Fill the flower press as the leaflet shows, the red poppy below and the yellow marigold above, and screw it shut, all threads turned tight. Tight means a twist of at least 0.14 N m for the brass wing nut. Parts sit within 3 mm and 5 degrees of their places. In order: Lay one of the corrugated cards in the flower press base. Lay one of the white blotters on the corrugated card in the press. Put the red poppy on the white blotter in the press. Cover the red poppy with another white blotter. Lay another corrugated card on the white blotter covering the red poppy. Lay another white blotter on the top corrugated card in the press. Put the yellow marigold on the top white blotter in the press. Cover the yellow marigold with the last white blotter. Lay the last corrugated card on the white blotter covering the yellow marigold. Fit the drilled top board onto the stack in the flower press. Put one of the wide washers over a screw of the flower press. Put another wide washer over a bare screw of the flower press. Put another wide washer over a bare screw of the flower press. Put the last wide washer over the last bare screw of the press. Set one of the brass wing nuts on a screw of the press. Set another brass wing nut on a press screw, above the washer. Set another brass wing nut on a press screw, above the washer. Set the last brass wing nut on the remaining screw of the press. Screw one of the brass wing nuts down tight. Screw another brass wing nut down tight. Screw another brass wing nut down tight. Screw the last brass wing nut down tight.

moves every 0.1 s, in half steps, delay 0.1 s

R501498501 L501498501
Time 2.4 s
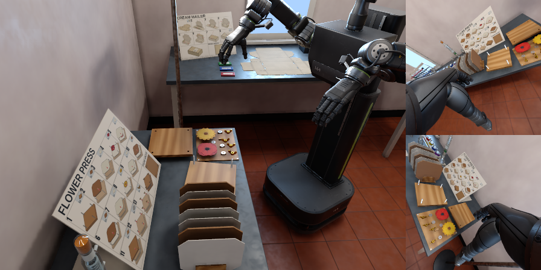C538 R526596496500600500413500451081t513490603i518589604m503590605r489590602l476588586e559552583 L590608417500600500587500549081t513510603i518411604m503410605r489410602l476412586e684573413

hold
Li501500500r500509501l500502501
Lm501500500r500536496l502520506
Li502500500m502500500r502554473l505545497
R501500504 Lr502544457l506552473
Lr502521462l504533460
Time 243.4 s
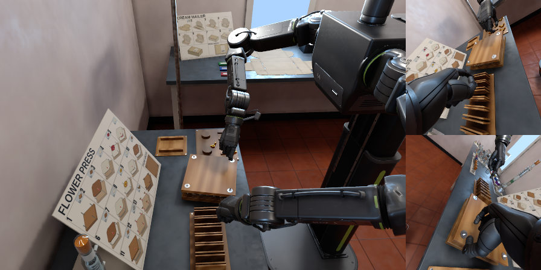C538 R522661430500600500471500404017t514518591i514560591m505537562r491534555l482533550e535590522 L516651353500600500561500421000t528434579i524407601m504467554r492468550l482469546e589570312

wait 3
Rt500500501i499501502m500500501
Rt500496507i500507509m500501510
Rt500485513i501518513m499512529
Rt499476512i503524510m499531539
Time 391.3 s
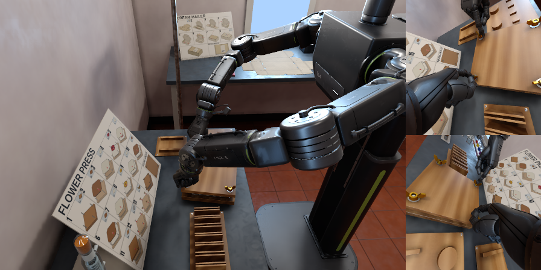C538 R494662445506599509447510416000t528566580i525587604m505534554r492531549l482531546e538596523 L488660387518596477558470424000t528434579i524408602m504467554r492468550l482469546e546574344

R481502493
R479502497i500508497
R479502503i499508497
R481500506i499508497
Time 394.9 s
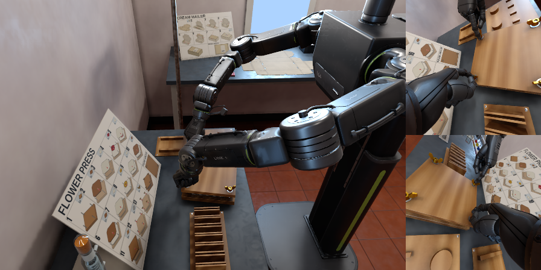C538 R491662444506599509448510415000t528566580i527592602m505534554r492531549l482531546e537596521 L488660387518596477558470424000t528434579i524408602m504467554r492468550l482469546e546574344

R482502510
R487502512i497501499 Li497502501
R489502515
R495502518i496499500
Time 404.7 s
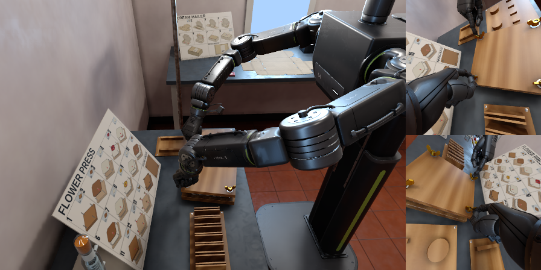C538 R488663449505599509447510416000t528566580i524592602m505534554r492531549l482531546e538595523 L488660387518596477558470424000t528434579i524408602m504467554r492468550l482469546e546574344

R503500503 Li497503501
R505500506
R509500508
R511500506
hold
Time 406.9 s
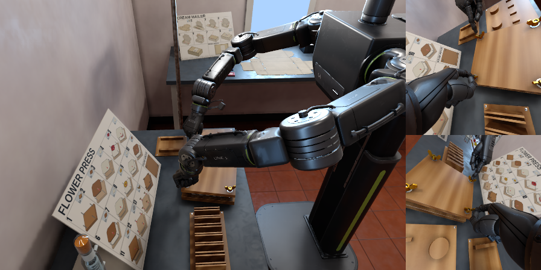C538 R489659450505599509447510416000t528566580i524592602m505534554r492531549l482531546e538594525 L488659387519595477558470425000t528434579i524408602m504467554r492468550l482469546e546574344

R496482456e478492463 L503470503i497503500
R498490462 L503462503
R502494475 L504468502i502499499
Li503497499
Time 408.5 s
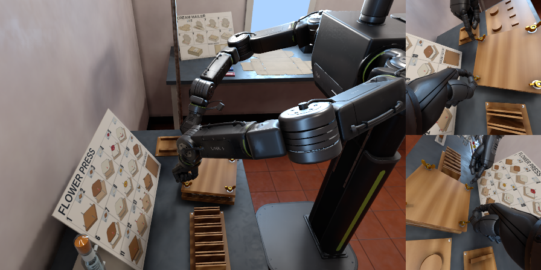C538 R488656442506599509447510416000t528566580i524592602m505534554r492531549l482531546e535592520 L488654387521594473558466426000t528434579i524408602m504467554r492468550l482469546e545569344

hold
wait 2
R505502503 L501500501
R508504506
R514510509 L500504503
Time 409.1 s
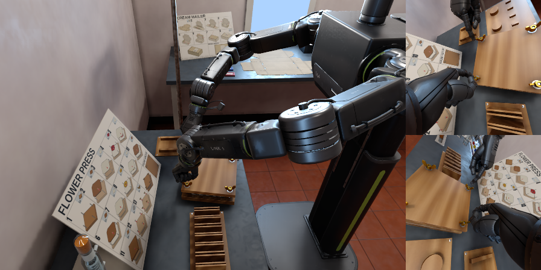C538 R488656442506599509447510416000t528566580i524592602m505534554r492531549l482531546e535592520 L488654387521594473558466426000t528434579i524408602m504467554r492468550l482469546e545569344

R515518511 L499508501
R512528511 L499516501
R511534509 L500524500
R508532506 L503530500
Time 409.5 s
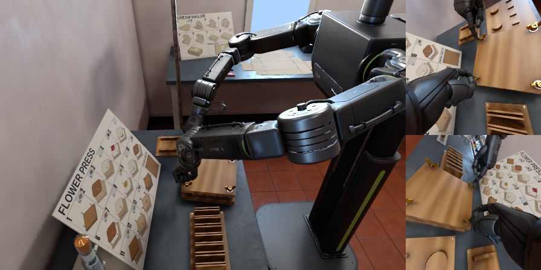C538 R490658443506599509447510416000t528566580i524592602m505534554r492531549l482531546e536593522 L488655388521594473558466426000t528434579i524408602m504467554r492468550l482469546e545570345

R505526503 L503532497
R503518500 L504530496
L506526495
L506528492
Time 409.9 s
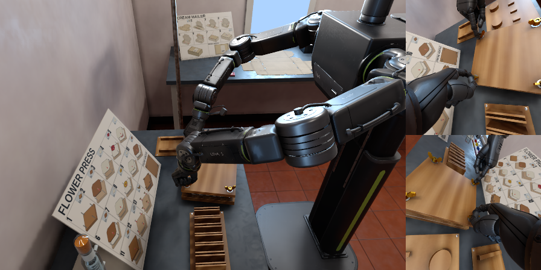C538 R491663444506599509447510416000t528566580i524592602m505534554r492531549l482531546e537595521 L487659388520594474558467426000t528434579i524409602m504467554r492468550l482469546e545573346

L505526490
R497502500
hold
hold
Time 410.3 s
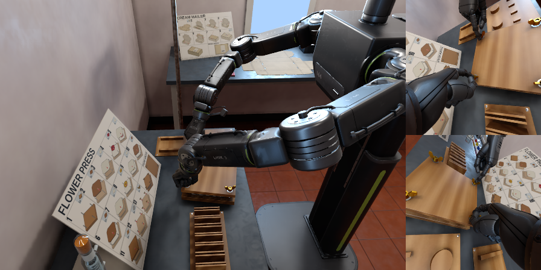C538 R491663444505599509447510416000t528566580i524592602m505534554r492531549l482531546e537596521 L488660387518595476559470425000t528434579i525408602m504467554r492468550l482469546e546575345

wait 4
Li498500501
hold
R496500498 Li498499500
Li498499500
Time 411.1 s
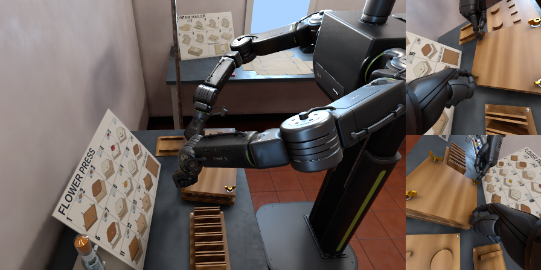C538 R491663444505599509447510416000t528566580i524592602m505534554r492531549l482531546e537596521 L488660387518596477559471424000t528434579i525408602m504467554r492468550l482469546e546575344

hold
hold
Li498498499
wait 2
R493502504 Li497498500
R485502508
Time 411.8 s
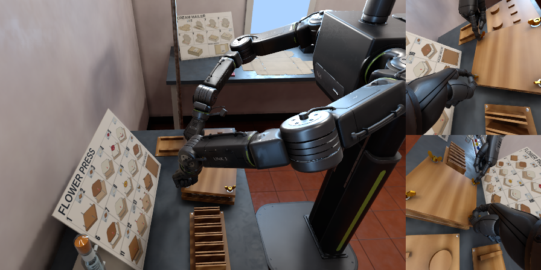C538 R491663444505599509447510416000t528566580i524592602m505534554r492531549l482531546e537596520 L488660387518596477559471424000t528434579i525408602m504467554r492468550l482469546e546575344

R484502512
R485502513 L504524496i497499499
R486502515 Li497500500
R490502516 Li497499499
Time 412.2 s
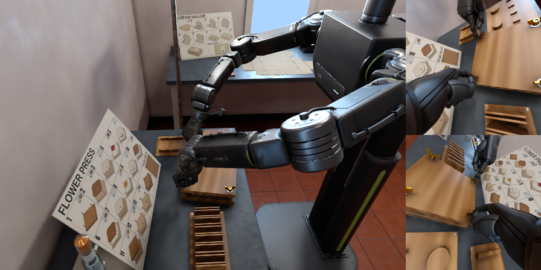C538 R489663445505599509447510416000t528566580i524592602m505534554r492531549l482531546e537596520 L488660387518596477559471424000t528434579i524408603m504467554r492468550l482469546e546575344

R493502517 Li497498499
R496502520
R497502518
R499500520
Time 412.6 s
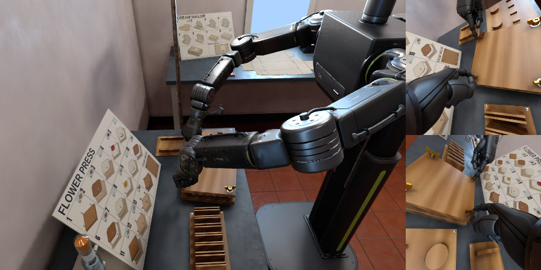C538 R488663447505599509448510415000t528566580i528596600m505534554r492531549l482531546e537596521 L488660387518596477558471424000t528434579i524407601m504467554r492468550l482469546e546575344

Ri495495502 Li497500500
Ri495494503
Ri494492504
R497500508500502500500i493489505 Li497501501
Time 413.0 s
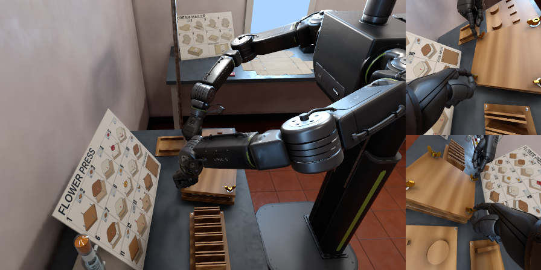C538 R489663448505599509448510415000t528566580i529601598m505534554r492531549l482531546e538595523 L488660387518596477558471424000t528434579i524407601m504467554r492468550l482469546e546575344

Ri493488505 Li497500501
Ri493487506
Ri492486506 Li497501501
Ri492485506
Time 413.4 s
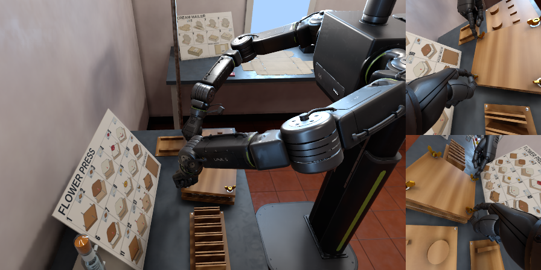C538 R489663448506599509448511415000t528566580i528600598m505534554r492531549l482531546e538595523 L488660387518596477558471424000t528434579i525407602m504467554r492468550l482469546e546575344

Ri491484506
Ri492483506
Ri492482506
Ri492481506 Li496502501
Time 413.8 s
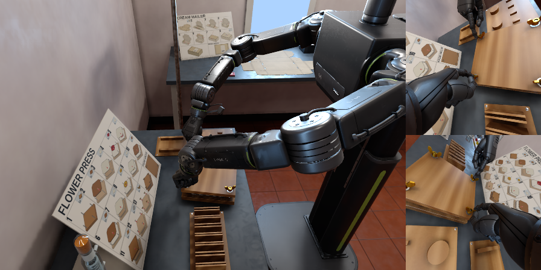C538 R489663448506599509448511415000t528566580i526599599m505534554r492531549l482531546e538595523 L488660387518596477558471424000t528434579i525407602m504467554r492468550l482469546e546575344

Ri492481506
R498502513i492480506
Ri492480506
R499502514i492479506
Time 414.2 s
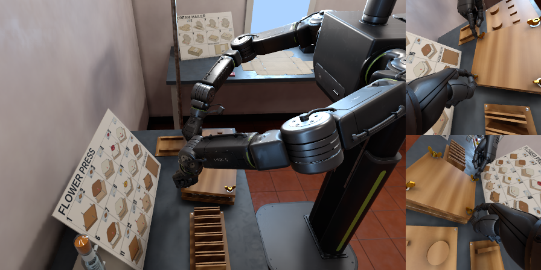C538 R489663448506599509448511415000t528566580i525598599m505534554r492531549l482531546e538595523 L488660387518596477558471424000t528434579i525407602m504467554r492468550l482469546e546575344

Ri493478506
Li496503501
Ri493477507
Ri494476507
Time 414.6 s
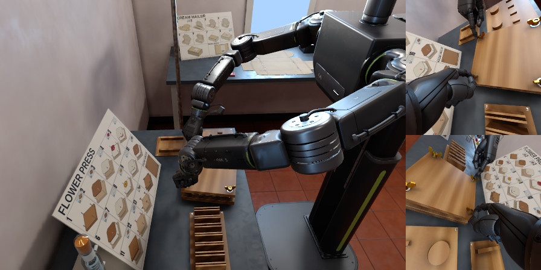C538 R489663448505599509448511415000t528566580i524598599m505534554r492531549l482531546e538595523 L488660387518596477558471424000t528434579i525407602m504467554r492468550l482469546e546575344

Ri494475507
Ri494473507
Ri494473507
Ri494472507 Li495503501
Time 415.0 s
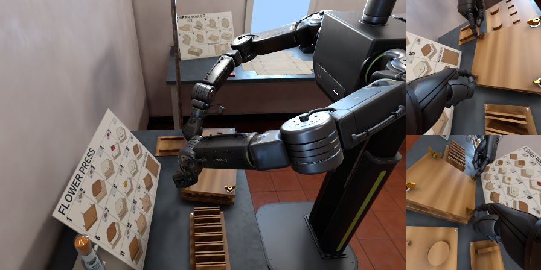C538 R489663448505599509448510415000t528566580i524597600m505534554r492531549l482531546e538595523 L488660387518596478558471424000t528434579i525407602m504467554r492468550l482469546e546575344

Ri494471506
Ri494471506 Li495504502
R498504515i494470506
Ri494470506
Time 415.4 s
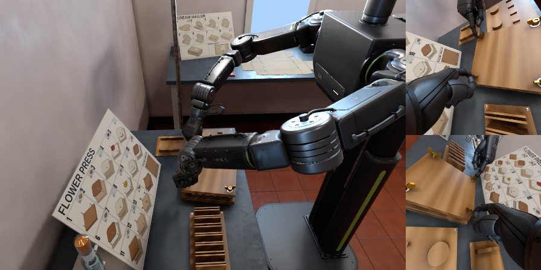C538 R489663448505599509448510415000t528566580i524596601m505534554r492531549l482531546e538595523 L488660387518596478558471424000t528434579i525407601m504467554r492468550l482469546e546575344

R498504513i494469506
R497504508
R497504500
R496504490i495470505
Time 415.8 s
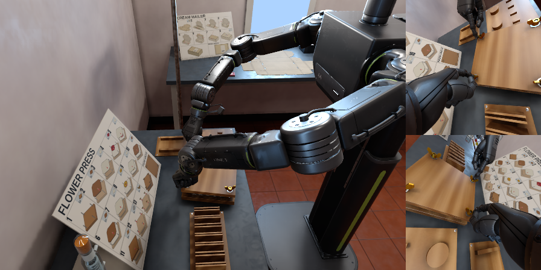C538 R489663447505599509448510415000t528566580i523593602m505534554r492531549l482531546e538595523 L488660387518596478558471424000t528434579i524407602m504467554r492468550l482469546e546575344

R497496484 Li495504501
R498478486i496473503
R507458496i497475502e493476507 L504520496
R524444509i498479501 L504514496
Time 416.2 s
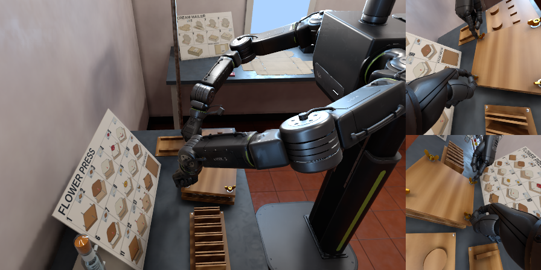C538 R488662444505599509447510416000t528566580i521583605m505534554r492531549l482531546e537596520 L488660388518596477558471424000t528434579i524409602m504467554r492468550l482469546e546575344

R547440526i498482500 L504506496i496503501e486492518
R570450540t500500499i502509499 L504492499e488484513
R589460547i503518498 L506476498e496474504
R600464553i503518498 L516456494e505460490
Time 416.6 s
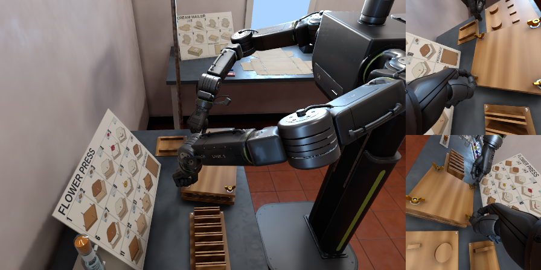C538 R495653448505599509447510416000t528565580i520573606m505534554r492531549l482531546e538591527 L488659388520595475558468425000t528434579i522409602m504467554r492468550l482469546e545574345

R609464553i503511498 L532442488i501500500
R613466555i503509497 L558448478i504497499
R614468557 L578458468i504496499
R610468555 L593470460
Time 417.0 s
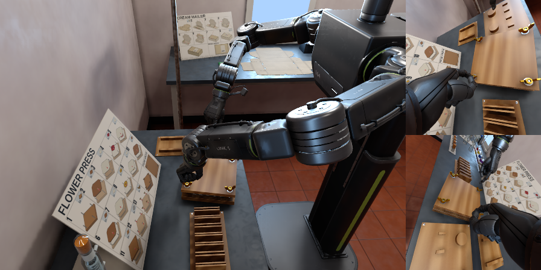C538 R511648457505600509447510416000t528566579i524589603m505534554r492531549l482531546e546587540 L493652385520594473558466426000t528434579i523410602m504467554r492468550l482469546e548567341

R600470553 L603476457e573482425
R587476544i500501500e551482548 L609478454e580492421
R565482531 L610478456
R540488518 L610476456
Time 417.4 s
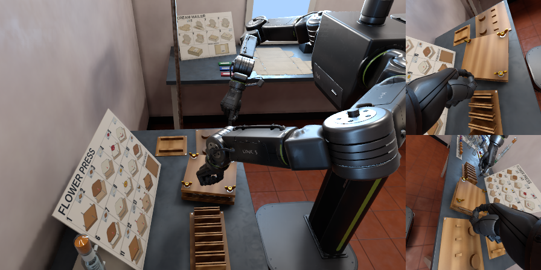C538 R526643464505600509447510416000t528566579i525592602m505534554r492531549l482531546e556585550 L509648378520594473558466426000t528434579i524407602m504467554r492468550l482469546e558563329

L609478454e603512433
L609480454e610516437
L602482455e607514448
L586484464
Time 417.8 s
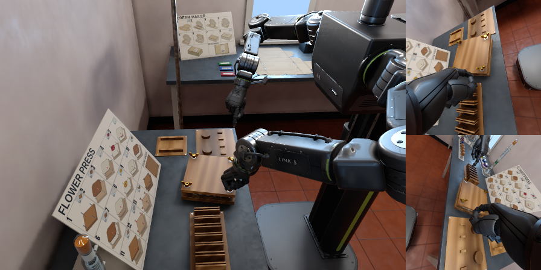C538 R530642466505599509447510416000t528566579i525592602m505534554r492531549l482531546e559583553 L525644371520594473558466426000t528434579i524407602m504467554r492468550l482469546e574564318

L563488474
L538492485
hold
hold
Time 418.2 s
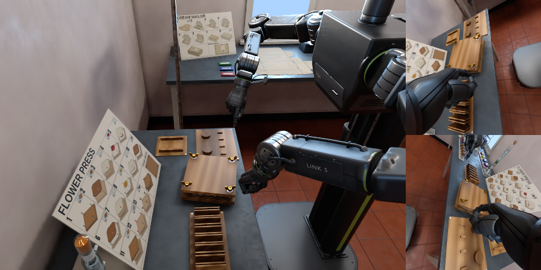C538 R530642466506599509447510416000t528566579i525592602m505534554r492531549l482531546e559583553 L535642367520594473558466426000t528434579i524407602m504467554r492468550l482469546e587565312

hold
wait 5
R504500502
hold
hold
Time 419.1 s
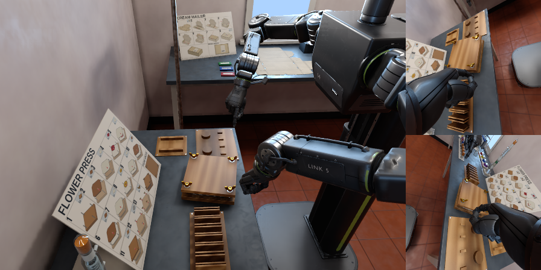C538 R530642466506599509447511416000t528566579i525592602m505534554r492531549l482531546e559583553 L535642366521594473558466426000t528434579i524407602m504467554r492468550l482469546e588565312

hold
hold
hold
hold
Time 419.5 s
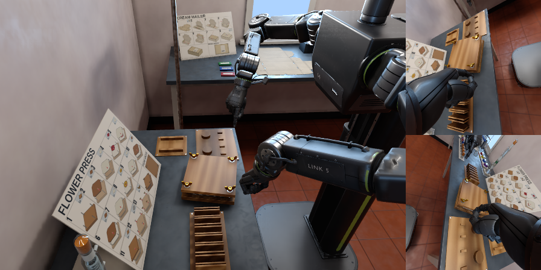C538 R530642466506599509447511416000t528566579i525592602m505534554r492531549l482531546e559583553 L535642366521594473558466426000t528434579i524407602m504467554r492468550l482469546e588565312

hold
hold
hold
hold
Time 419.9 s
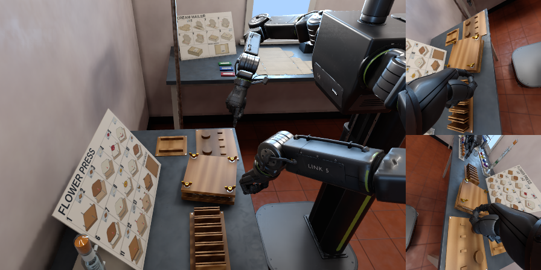C538 R530642466506599509447511416000t528566579i525592602m505534554r492531549l482531546e560583553 L535642366521594473558466426000t528434579i524407602m504467554r492468550l482469546e588565312

done
